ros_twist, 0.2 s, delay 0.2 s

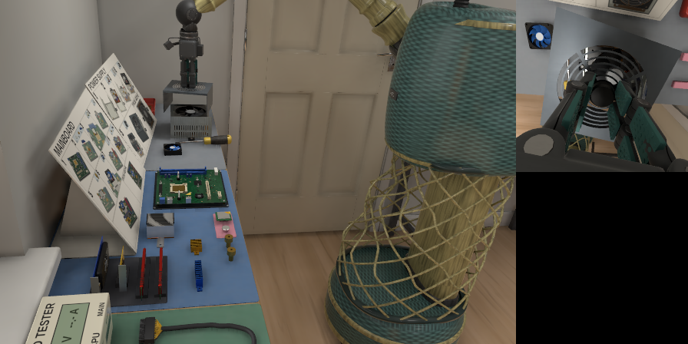R 873 -218 206, -1 0 -100, -13 -99 0, 29. Base. Camera 807 1333 638, -12 -88 -45, -99 10 7

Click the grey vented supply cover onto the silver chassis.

twist: {linear: {x: -0.002, y: -0.025, z: -0.024}, angular: {x: 0.02, y: -0.01, z: 0.18}}
gripper: {position: 0.000}
cmd_vel: {linear: {x: 0.000, y: 0.000}, angular: {z: 0.00}}
